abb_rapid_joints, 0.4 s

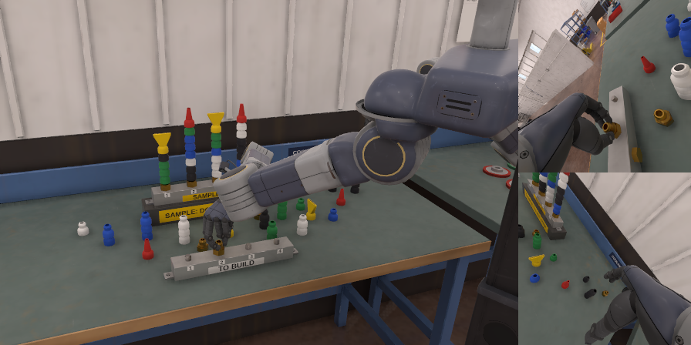R joints 94 60 -64 111 65 -86 2, 408 -418 1106, 0 0 -100, 100 0 0, 96, tips 15 -12 123, 24 105 124, 6 106 125, -10 40 66, -21 39 60. L joints 13 62 -87 61 36 -114 129, 517 187 924, -12 11 -99, -9 -99 -10, 12, tips 16 -31 124, 24 -59 125, 6 -58 126, -10 -43 56, -22 -42 51. Torso joints 686. Base. Camera -220 866 1555, 61 -68 -40, -74 -67 2
T_ROB_R: MoveAbsJ [94.1,59.6,-63.8,110.9,65.0,-85.5,2.3], vmax, fine, tool0;
T_ROB_R: g_MoveTo 96.0;
T_ROB_R: Set_thumb [15.1,-12.3,123.0];
T_ROB_R: Set_index [23.9,105.4,124.4];
T_ROB_R: Set_middle [5.9,106.3,125.3];
T_ROB_R: Set_ring [-9.9,40.1,66.1];
T_ROB_R: Set_little [-21.2,38.8,59.8];
T_ROB_L: MoveAbsJ [13.1,62.2,-86.5,60.9,36.5,-113.9,128.7], vmax, fine, tool0;
T_ROB_L: g_MoveTo 12.5;
T_ROB_L: Set_thumb [15.7,-30.7,123.8];
T_ROB_L: Set_index [24.1,-58.7,125.2];
T_ROB_L: Set_middle [5.7,-57.6,125.6];
T_ROB_L: Set_ring [-10.3,-42.7,55.8];
T_ROB_L: Set_little [-21.9,-41.9,50.7];
Set_torso [686.0];
Set_base [0.0,0.0,0.0];

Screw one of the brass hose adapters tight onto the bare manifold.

T_ROB_R: MoveAbsJ [93.9,59.7,-63.8,110.8,65.0,-85.5,2.4], vmax, fine, tool0;
T_ROB_R: Set_thumb [14.9,-12.0,123.1];
T_ROB_R: Set_index [23.5,105.5,124.3];
T_ROB_R: Set_middle [5.4,106.3,125.3];
T_ROB_R: Set_ring [-10.0,40.2,65.8];
T_ROB_R: Set_little [-21.2,39.0,59.8];
T_ROB_L: MoveAbsJ [20.9,63.7,-97.2,75.3,31.8,-105.3,118.3], vmax, fine, tool0;
T_ROB_L: g_MoveTo 0.2;
T_ROB_L: Set_thumb [16.0,-47.0,118.7];
T_ROB_L: Set_index [22.1,-48.0,121.2];
T_ROB_L: Set_middle [5.4,-47.3,120.4];
T_ROB_L: Set_ring [-10.5,-43.0,55.8];
T_ROB_L: Set_little [-21.5,-41.9,50.6];
